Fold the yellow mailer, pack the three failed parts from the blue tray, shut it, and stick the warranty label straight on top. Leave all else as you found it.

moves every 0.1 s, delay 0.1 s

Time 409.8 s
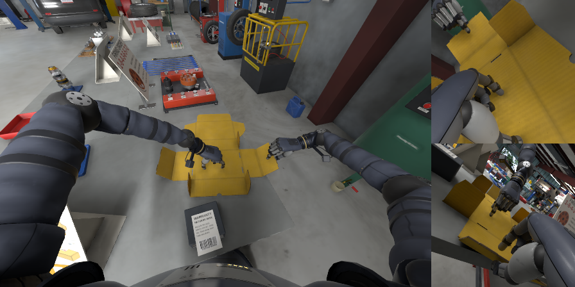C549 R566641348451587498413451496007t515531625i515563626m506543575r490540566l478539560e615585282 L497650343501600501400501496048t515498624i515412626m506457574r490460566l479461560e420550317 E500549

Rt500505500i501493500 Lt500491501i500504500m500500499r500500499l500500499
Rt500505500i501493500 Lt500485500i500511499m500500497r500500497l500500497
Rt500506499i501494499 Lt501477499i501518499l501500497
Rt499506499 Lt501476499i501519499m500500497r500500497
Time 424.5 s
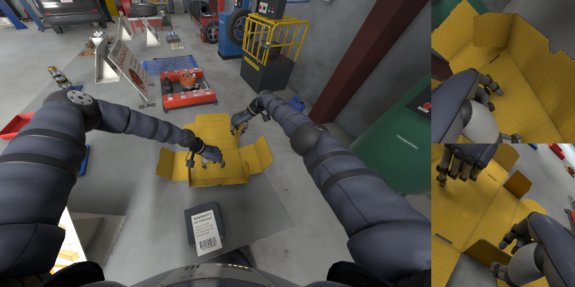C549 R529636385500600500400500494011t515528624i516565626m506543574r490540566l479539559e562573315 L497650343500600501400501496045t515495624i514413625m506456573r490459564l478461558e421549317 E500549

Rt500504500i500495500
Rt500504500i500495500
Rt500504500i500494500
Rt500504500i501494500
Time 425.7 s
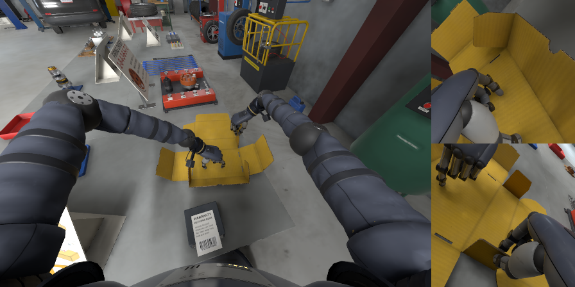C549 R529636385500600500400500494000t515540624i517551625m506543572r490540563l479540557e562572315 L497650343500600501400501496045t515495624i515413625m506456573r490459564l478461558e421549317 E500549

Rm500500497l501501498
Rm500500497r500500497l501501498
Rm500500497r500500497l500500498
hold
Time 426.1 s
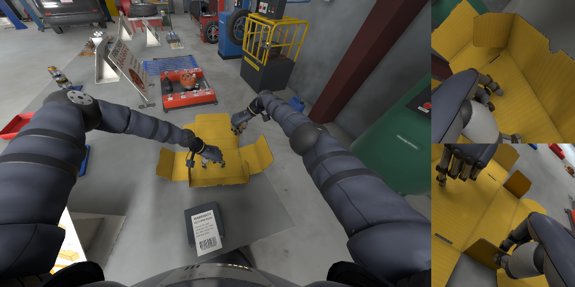C549 R529636385500600500400500494000t515541623i517552626m506543568r490540560l479540555e562573315 L497650343500600501400501496045t515495624i515413625m506456573r490459564l478461558e421549317 E500549

Rm500500497r500501498l500500498
R501501503
hold
Rm500501498r499501499l500501499
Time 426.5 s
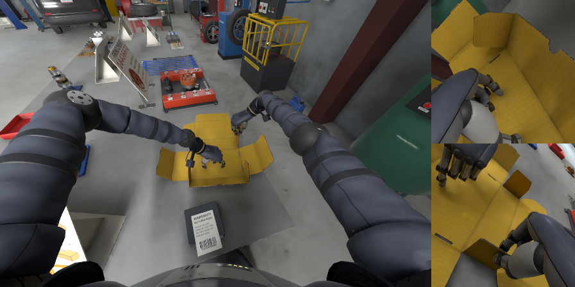C549 R529636385500600500400500494000t515541623i517552626m506544565r490541558l479541552e562573315 L497650343500600501400501496045t515495624i515413625m506456573r490459564l478461558e421549317 E500549

R500501503
hold
R502499501m500501499r500501499
R506496496
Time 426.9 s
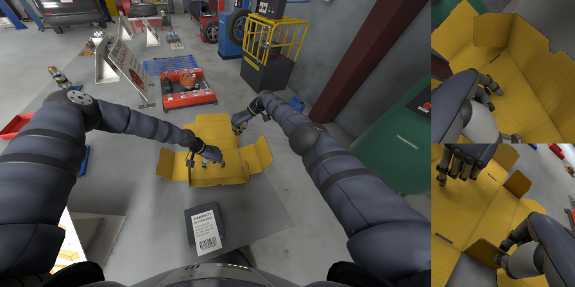C549 R529636385500600500400500494000t515541623i517552626m506545563r490541557l478542551e561572315 L497650343500600501400501496045t515495624i515413625m506456573r490459564l478461558e421549317 E500549

R508494491e540499495
R505493485
R501493481
R500495479
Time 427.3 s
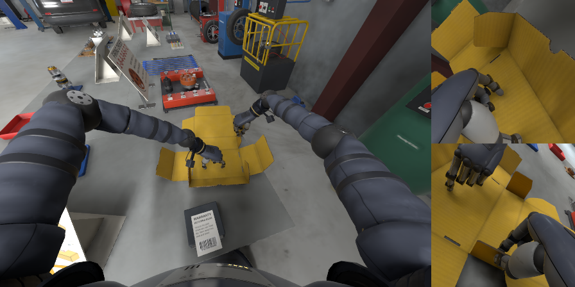C549 R531634380500600501400501494000t515541623i516552626m506545562r490542556l478542551e576573312 L497650343501600501400501496045t516495624i515413625m506456573r490459564l478461558e421549316 E500549

R500498478
R500501477
R500506476
R501511477
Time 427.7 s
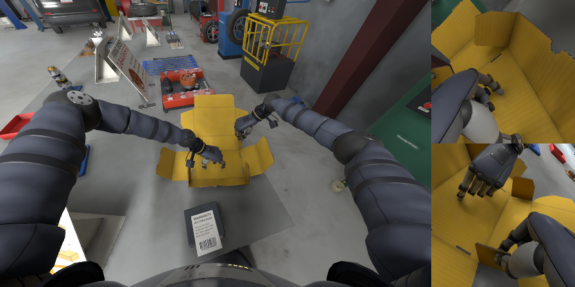C549 R531632371500600502400500494000t514542623i516553626m506545562r490542556l478542551e589573307 L497650342501600501400501496045t516495624i516413625m506456573r490459564l478461558e421549317 E500549

R501516478497499500500t508538476i511456469r500501500e516504489
R501521479
R501526481t507537477
R502530484
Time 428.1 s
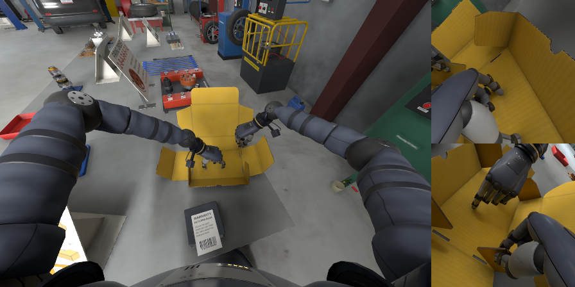C549 R531636363500600502400500494000t516543623i516553626m506545562r490543556l478542551e597575303 L497650343500600501400501496045t515495624i515413625m506456573r490459564l478461558e421550317 E500549

R503531491 L497509501499499500500
R503529498 L497496503499498500500t501502500i500498500r500501501l500500501
R502522504t503537476i510456470 L499483504499498500500t501504500i500498500m500500501
R502518502 L500472504t500504500i500497500r500500501
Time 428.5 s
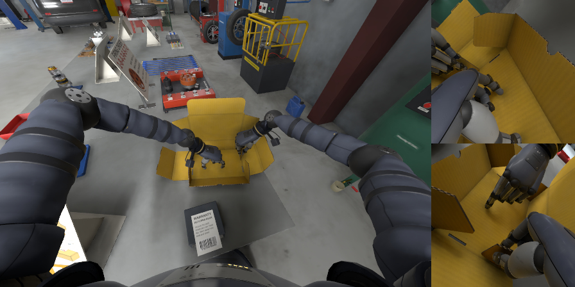C549 R532642358499600501400499494000t518543623i516553626m506545562r490543556l478542551e599578300 L496648342500600501400500494046t515495624i515411625m506456573r490460565l478461559e421548317 E500549

L500471502i500498500r500500501l501500501
L500473502
L494472500t500490500i500510500
L482469495t500487500i500513500
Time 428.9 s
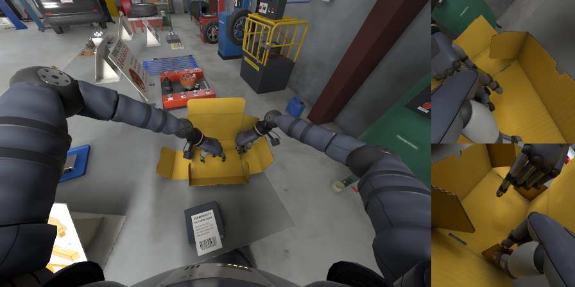C549 R532642358499600501400499493000t518543623i516554626m506545562r490543556l478542551e599578300 L496635342500600501400500494050t515498624i515409625m506456574r490460566l479461560e420537315 E500549

L474470491t500488500i500513500e469477482
L474476491t500489500i500512500e470482482
L476486492t500490500i500512500e478487485
L479494494499500500500t500491500i500510500e481493487
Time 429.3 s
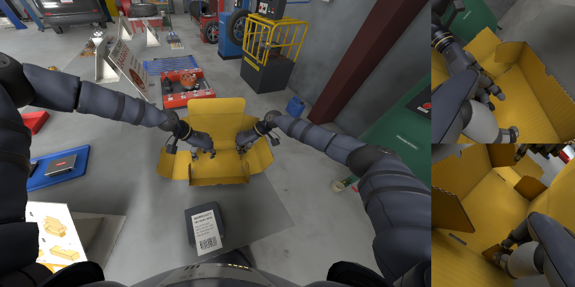C549 R532642359499600501400499494000t518543623i516554626m506545562r490543556l478542551e599579300 L486623338500600501400501494027t515483624i515426625m506456574r490460566l479461560e409527309 E500549

L481499494t500492500i500505500
L481501495t501498499i501505499
L481502495t502484496i503518495m500500498r500500498l500500498
L481501495t500499500i500502500m500500501r499500500l499500500e480504488
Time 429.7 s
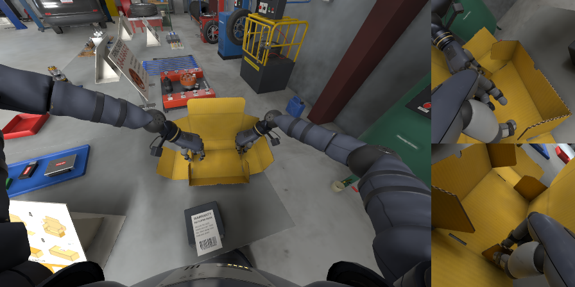C549 R532642358499600501400499493000t518543623i516554626m506545562r490543556l478542551e599578300 L477621334501600501400501494014t515474624i516435625m507456574r490460566l479461560e401525303 E500549

L481501495t501488497i501510497m500500499r500500498l500500499e476507486
L481501495t499506502i498490503m500500501r500500501l500500501e477509486
L485502496e484506489
Lt499507502e493503495
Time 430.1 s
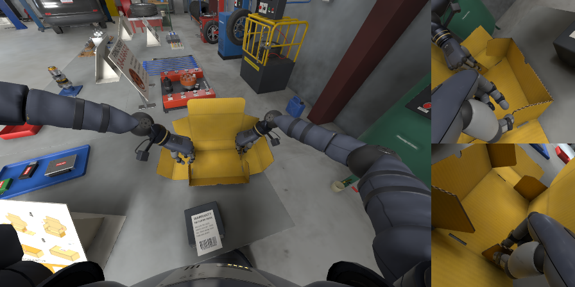C549 R532642358499600501400499493000t518543623i516554626m506545562r490543556l478542551e599578300 L469621331501600501400501494005t516468623i516440624m507456573r490460565l478461559e391528298 E500549

hold
hold
hold
hold
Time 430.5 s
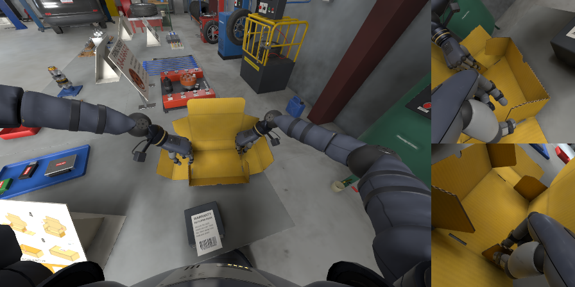C549 R532642358499600501400499493000t518543623i516554626m506545562r490543556l478542551e599578300 L468621330500600501400500494013t515473624i515434626m507456574r490460566l478461560e390528296 E500549

hold
L500502505
L500503506
hold
hold
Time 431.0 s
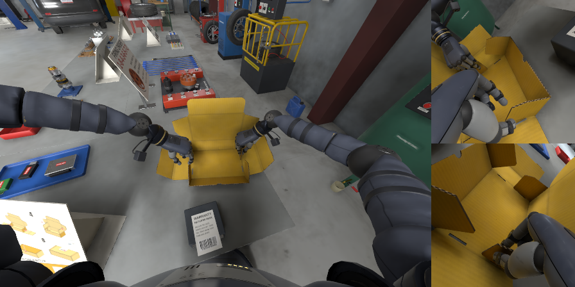C549 R532642358499600501400499493000t518543623i516554626m506545562r490543556l478542551e599578300 L468622331500600501400500494013t515473624i515434626m507456574r490460566l478461560e390529296 E500549

L507506507e504507506
L512511509499501500500e507514511
L509516507e502518508
L503519505e498519504
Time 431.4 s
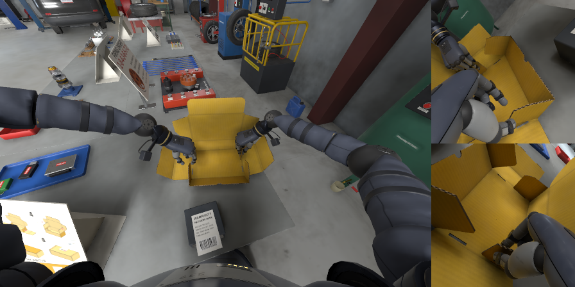C549 R532642358499600501400499493000t518543623i516554626m506545562r490543556l478542551e599578300 L471624332500600500400500495013t515473624i515434626m507456574r490460566l478461560e391532299 E500549

L500520503e496519502
L500518503e497518502
L500512503e498511501
Le499504500
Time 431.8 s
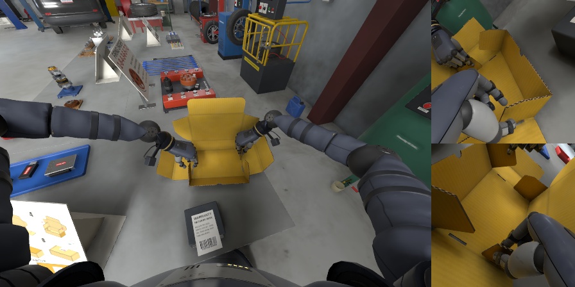C549 R532642358499600501400499493000t518543623i516554626m506545562r490543556l478542551e599578300 L471632332500600500400500495013t515473624i515434626m507456574r490460566l478461560e391540300 E500549

hold
Lt500495500i500506500
L500502503500500500500
Lt500495500i501507499
Lt500496500i501507500
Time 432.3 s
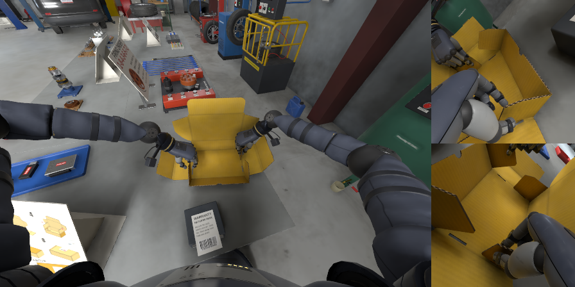C549 R532642358499600501400499493000t518543623i516554626m506545562r490543556l478542551e599578300 L471632332500600500400500495007t515470624i515438626m507456574r490460566l478461560e390541300 E500549

Lt500496500i501506500
Lt500496500i500505500
Lt500496500i501506499
Lt500496500
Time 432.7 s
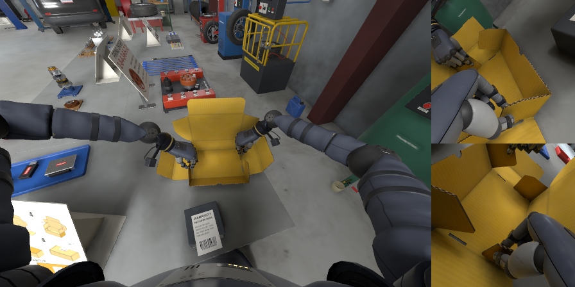C549 R532642358499600501400499493000t518543623i516554626m506545562r490543556l478542551e599578300 L471632332500600500400500495000t515465624i516445626m507456574r490460566l478461560e390541300 E500549

Lt500496500
Lt500492497i501508497
Lt503476489i505524488m500500498r500500498l501500498
Lt505463478i508537475m500500497r500500497
Lt506460475i509539471m500500497l501500497
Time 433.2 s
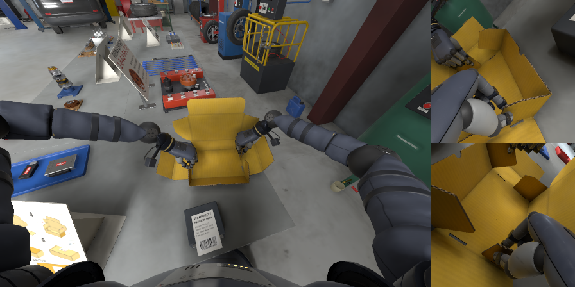C549 R532642358499600501400499493000t518543623i516554626m506545562r490543556l478542551e599578300 L471632332500600500400500495000t515461624i517449625m507456573r490460565l479461559e390541300 E500549

Li510540472m500500497r500500497l501500497
L500501504t506461476m500500497r500500497
L498503509499500497500m500500497r500500497l501500498
L495506514498500494500t506462477i510541471m500500497r500500497l500500498
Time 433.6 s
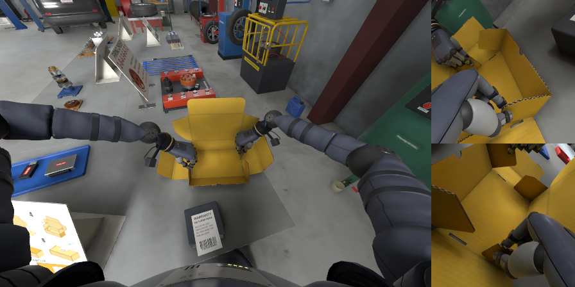C549 R532642359499600501400499493000t518543623i516554626m506545562r490543556l478542551e599578300 L471632333501600500400501495000t515459623i517448625m507456569r490460561l479461555e390541300 E500549

L493509516497500492500
L494511517496501491500m500500497r500499497l500500498
R502513500 L495514518496501491500
R501508500 L496516518496501491500m500500497l500499498
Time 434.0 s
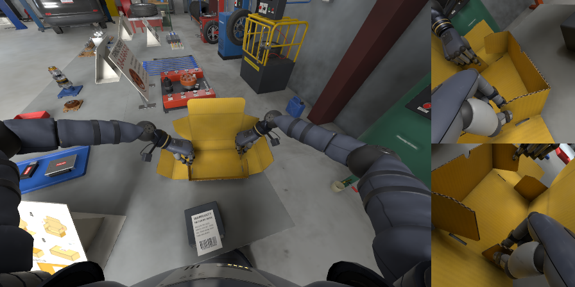C549 R532642359499600501400499494000t518543623i516554626m506545562r490543556l478542551e599579300 L469634339514599496401513495000t516459623i517448625m507456566r490460558l479461553e386552298 E500549

R500503500499501499500 L496517516495501493500
R500499500 L497517514495501495500i510541470m500499498r499499499l500499499
R500499500499501499500 L499515511497501497500
L500512508498501499500
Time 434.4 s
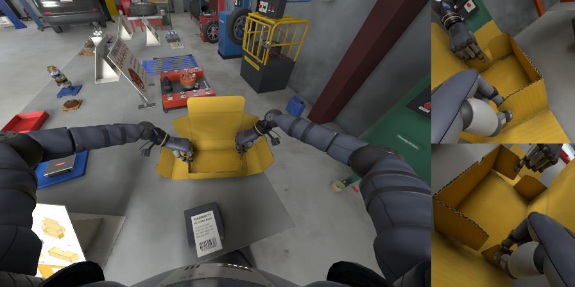C549 R531641358499600501400499495000t517543623i516554626m506545562r490543556l478542551e600578299 L468639344523597488403523494000t516459623i517448625m507455563r490459557l478460552e388562298 E500549

R499502498 L499510505t504463478r500498499l500499499
L499510503499501500500
L500510501498501500500
L500510500498501501500
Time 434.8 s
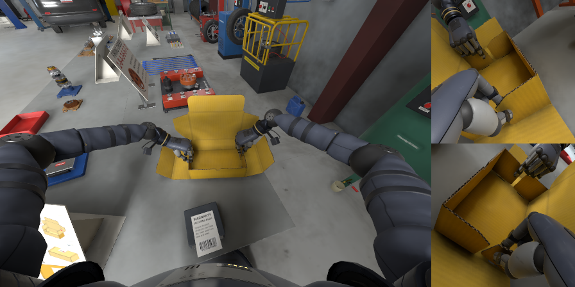C549 R531641358500600500400500495000t517543623i516554626m506545562r490543556l478542551e599577299 L468642346524596486403524495000t516458623i517448625m507455563r490457556l478459551e390566300 E500549

L499511500
L499511500499500501500
Lt506463477i510541471
L498510500
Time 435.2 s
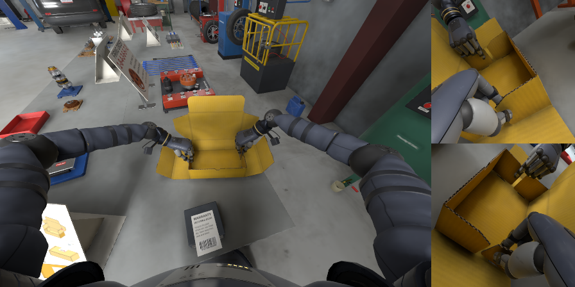C549 R531641358500600500400500495000t517543623i516554626m506545562r490543556l478542551e599578300 L468642347524596486403524496000t516458623i516447625m507455563r490457556l478459551e391567301 E500549

Rt503529484i508464480
Rt501511496i502487495
Rt500499500i500501500
Rt500498500i500503500
Rt500498500i500503500
Rt500497500i499504500
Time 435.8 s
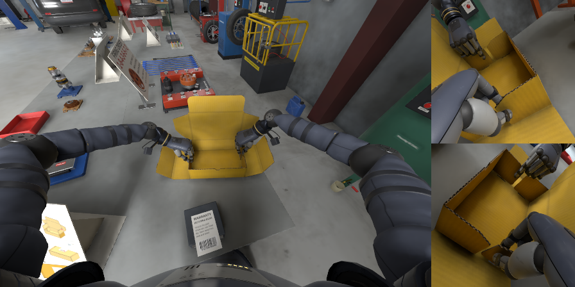C549 R531641358500600500400500495000t517541623i516556626m506545562r490543556l478542551e599578300 L468642347524596486403524496000t516458623i516447625m507455563r490457556l478459551e391566301 E500549

Rt499491500i499508499m500499505r500499502l500499501
Rt498492501i499506499m500499504r500498506l500498505
Ri500503500m500500506r500499504l500499504
Rm500500504r500499503l500499503
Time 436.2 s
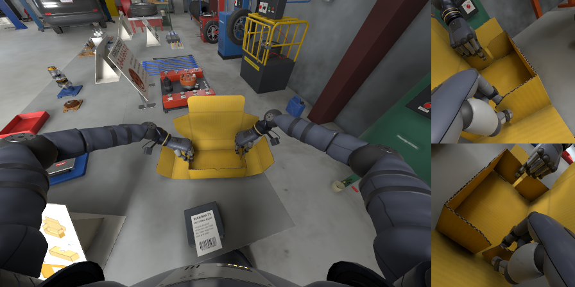C549 R531641357500600500400500495005t516534623i515562625m507544565r490542558l478540553e599578300 L468642347524596486403524496000t516458623i516447625m507455563r490457556l478459551e391566301 E500549

R500499502t500496500i500503500m500498507r500500502l500500502
R501487501500501500500t500496500m500498508e506490500
R501472500500502500500m499500509r500500502l501500502e510483499
R502461500500502500500m499501503r500500502e511480498
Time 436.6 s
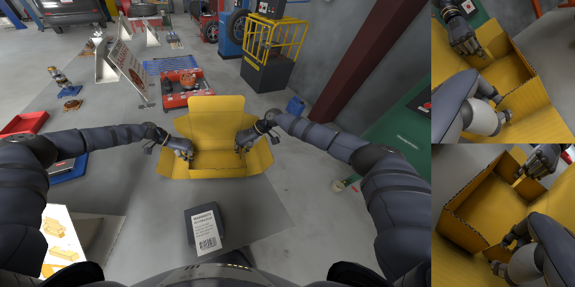C549 R531639357500600500400500495010t515529624i515565625m507543572r490541562l478540557e600576300 L468642347524596486403524496000t516458623i516447625m507455563r490457556l478459551e391566301 E500549

R504458500499502500500m500501500r500500502l501500502e510481498
R508459500499501501500r500500502e511482496
R513462500499500503500m500500499e513485493
R523474497499500508500r500499501l500499501e520494484
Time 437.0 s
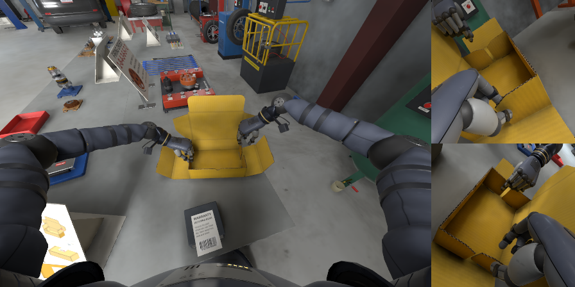C549 R533621356500600500400500498013t515528624i515566625m506544575r490541565l479540559e605567298 L468642347524596486403524496000t516458623i516447625m507455563r490457556l478459551e391566301 E500549

R532488493499500512500r500499501
R538499490499500515500
R538503490499500516500
R524503494499500510500
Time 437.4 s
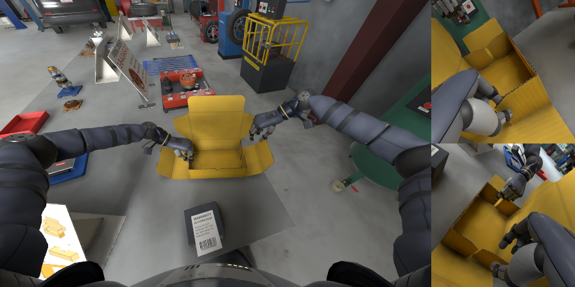C549 R545613353483599500401483498013t515528624i515566625m506544575r490540566l479539560e615568289 L468642347524596486403524496000t516458623i516447625m507455563r490457556l478459551e391566301 E500549

R507502499
hold
R498502502500500500500
hold
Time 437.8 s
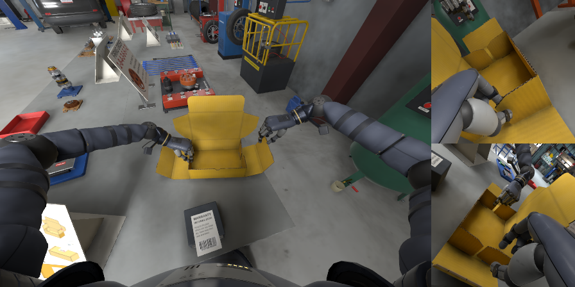C549 R551613351475597500403475498013t515527624i515566625m506544575r490540566l479539560e619570284 L468642347524596486403524496000t516458623i516447625m507455563r490457556l478459551e391566301 E500549

hold
hold
hold
R498501502
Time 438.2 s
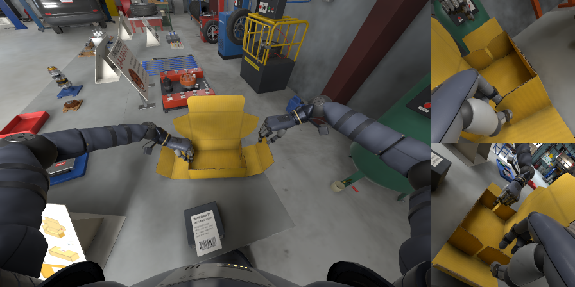C549 R551614351474597500403474498013t515527624i515566625m506544575r490540566l479539560e618570284 L468642347524596486403524496000t516458623i516447625m507455563r490457556l478459551e391566301 E500549

R498501501499500500500
hold
hold
hold
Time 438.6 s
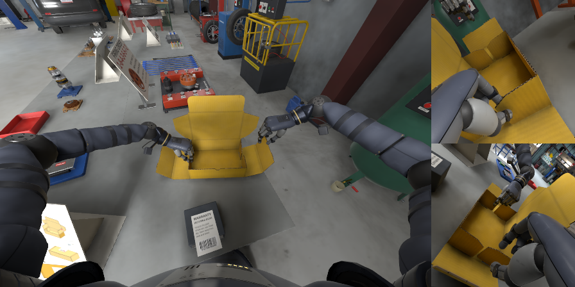C549 R551614350474597499403474498013t515527624i515566625m506544575r490540566l479539560e618570284 L468642347524596486403524496000t516458623i516447625m507455563r490457556l478459551e391566301 E500549

Rt500499500i500502500
Rt500491502i500512502m500500510r500499505l500500501
Rt500477502i500526501m498514534r499501524l501498514
Rt500467500i503532500m498537547r496527550l499510538
Rt500469497i503526497m497558538r496558550l494542547
Ri505516497m500544517r498559530l492564528
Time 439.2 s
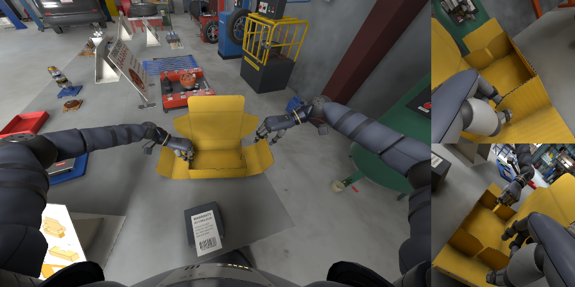C549 R551614350474597499403474498051t515507627i516590627m504555608r489541593l480536576e618570284 L468642347524596486403524496000t516458623i516447625m507455563r490457556l478459551e391566301 E500549

Rm501526502r500543506
Rm501512499r501517498l499526494
Ri501500500r501509498l501508497 Lt506464477i510541471
R502502501500501501500t500508501i500492501m500488500r500492499l501480504
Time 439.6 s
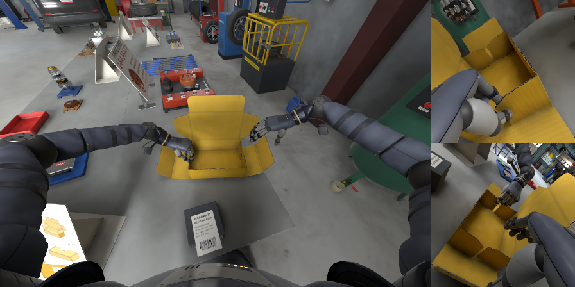C549 R551614350474597499403474498096t515488623i521606624m504602625r487603622l472599605e618570284 L468642347524596486403524496000t516458623i516447625m507455563r490457556l478459551e391566301 E500549

R507503500501504504500t500511501i500488501m500487500r500489500l500482506
R511503499501506506500t500515501i500486501m500488500r500488500l500497502
R513504499501506506500t500513500i500488500m500488500r500488500l500501500
R513504500501507506500t500513500i500488500m500488500r500488500l500492500
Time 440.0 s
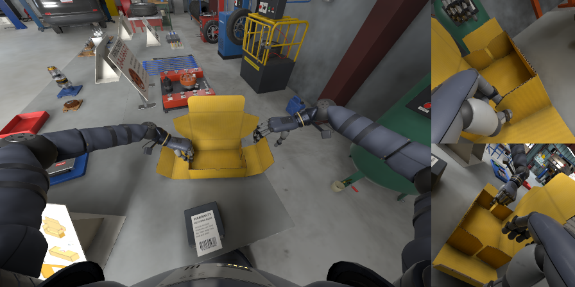C549 R553614350470595502405469503080t515499624i521594625m504592625r487594622l472586609e621571280 L468642347524596486403524496000t516458622i516447625m507455563r490457556l478459551e391566301 E500549

R512504499501507506500t500513500i500488500m500488500r500488500l500488501
R512504499501506506500t500512500i500488500m500488500r500488500l500493499
R512504499501506506500t500511500i500488500m500488500r500488500l500493499
R512504499501506507500t500509500i500488500m500488500r500488500l500491499
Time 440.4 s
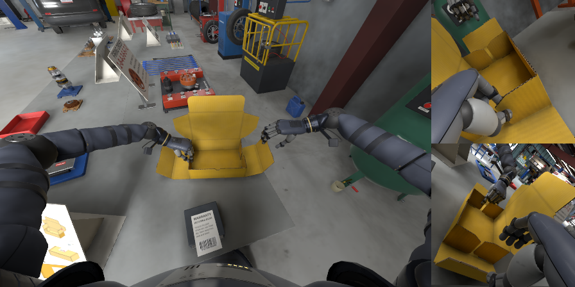C549 R559615349461592507409461511049t515514624i521579625m504578625r487580622l472579610e625572273 L468642347524596486403524496000t516457622i516447625m507455563r490457556l478459551e391566301 E500549

R512504499501507507500t500509500i500488500m500488500r500488500l500489500e508498485
R512504499501507506500t500510500i500489500m500495500r500490500
R512504499501506506500t500510500i500494500m500495500r500495500l500495500
R511504499501506506500t500503499i500497499r500497500l500496500
